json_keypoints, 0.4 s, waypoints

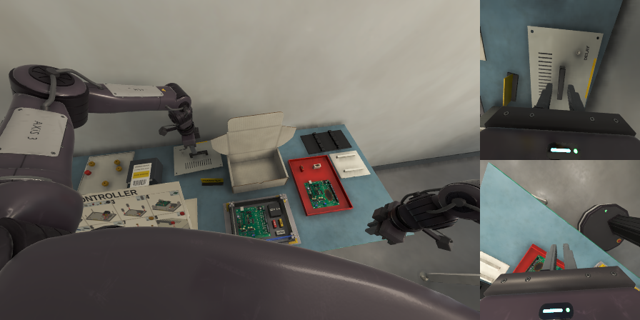R 308 -401 131, 0 1 -100, -87 49 1, 12. L 550 302 93, 0 0 -100, 92 39 0, 30. Base. Head 10 58. Camera 124 10 742, 52 9 -85, 17 -99 0
{"right": {"points": [308.8, -402.0, 251.2, 322.6, -409.1, 131.1, 294.3, -393.1, 131.3]}, "left": {"points": [549.8, 302.4, 213.3, 572.6, 311.8, 93.3, 526.5, 292.4, 93.4]}, "base": [0.0, 0.0, 0.000], "head": [0.173, 1.011]}

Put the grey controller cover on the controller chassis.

{"right": {"points": [308.2, -401.7, 251.7, 322.1, -408.9, 131.6, 293.8, -393.0, 131.8]}, "left": {"points": [553.4, 300.7, 161.8, 576.4, 311.2, 41.9, 530.3, 291.9, 41.8]}, "head": [0.172, 1.011]}
